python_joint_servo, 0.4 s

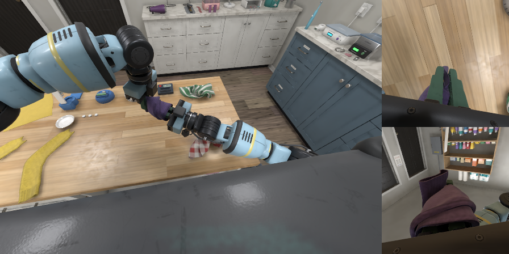R joints 52 27 -59 105 -153 0 -173, 495 57 1025, 49 86 16, -85 51 -16, 10. L joints 109 20 -89 90 83 -98 -50, 516 92 1022, 9 15 -98, 87 -49 0, 8. Torso joints 471. Base. Head -10 55. Camera 141 -12 1380, 57 -10 -82, -17 -99 0
right.servo_j([0.907, 0.465, -1.034, 1.833, -2.670, -0.004, -3.026])
right.gripper.move(0.010)
left.servo_j([1.906, 0.349, -1.555, 1.563, 1.453, -1.708, -0.875])
left.gripper.move(0.008)
torso.move(0.471)
base.move(0.000, 0.000, 0.000)
head.move(-0.172, 0.958)

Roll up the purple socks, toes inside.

right.servo_j([0.887, 0.508, -1.031, 1.866, -2.668, -0.019, -3.023])
right.gripper.move(0.012)
left.servo_j([1.908, 0.352, -1.555, 1.560, 1.452, -1.709, -0.877])
left.gripper.move(0.006)
